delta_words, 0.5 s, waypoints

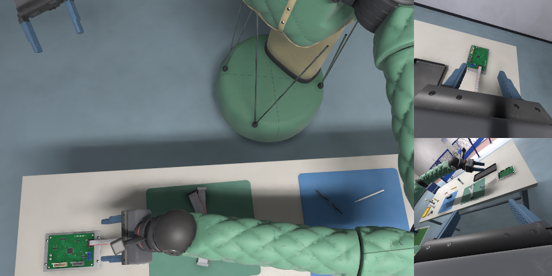R -355 769 473, 35 39 -85, -92 34 -22, 110. L -229 877 17, -80 60 -6, -7 0 100, 70. Camera 1824, 0 96 28, 100 0 0

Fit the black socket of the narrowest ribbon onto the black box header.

done
